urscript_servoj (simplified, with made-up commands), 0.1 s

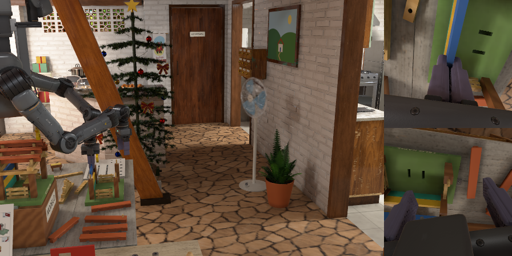R joints 27 -12 -24 77 2 -107 25, 534 -5 1080, 0 0 -100, 0 -100 0, 94. L joints 70 31 -107 98 -65 -20 47, 395 148 969, 0 0 -100, 95 -30 0, 7. Torso joints 648. Base. Camera -35 -1899 1692, 44 86 -25, 89 -46 -1
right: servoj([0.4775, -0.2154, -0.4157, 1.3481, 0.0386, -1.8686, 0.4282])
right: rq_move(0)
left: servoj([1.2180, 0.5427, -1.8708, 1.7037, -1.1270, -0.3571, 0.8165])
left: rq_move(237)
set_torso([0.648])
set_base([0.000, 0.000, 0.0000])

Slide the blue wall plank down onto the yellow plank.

left: servoj([1.2003, 0.5339, -1.8763, 1.6774, -1.1042, -0.3651, 0.7964])
left: rq_move(255)
set_base([0.000, 0.000, 0.0001])
